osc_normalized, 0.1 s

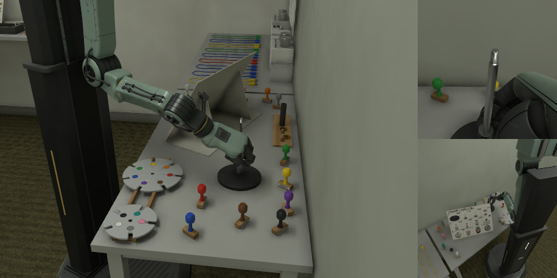R 484 86 79, -1 50 -87, 100 3 0, 14, tips 19 40 148, 31 72 150, 8 74 149, -13 51 67. Base. Camera 956 -895 728, -45 76 -47, 86 51 0

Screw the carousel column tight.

[0.000, 0.000, 0.000, 0.000, 0.000, 0.000, 0.70, -0.001, -0.013, 0.004, 0.001, 0.009, 0.001, 0.000, 0.009, 0.001, 0.000, 0.000, 0.000, 0.000, 0.000, 0.000]
